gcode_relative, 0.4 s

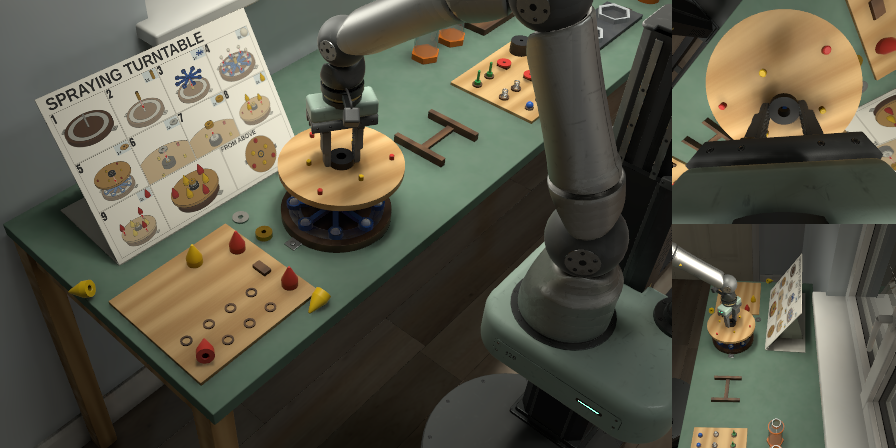R 103 -424 128, 0 0 -100, 84 -55 0, 40. Camera 882 282 978, -53 -49 -69, -68 73 1

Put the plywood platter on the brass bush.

G91 G1 X8.3 Y-0.1 Z-15.6 A0.0 B0.2 C0.9 S30.5
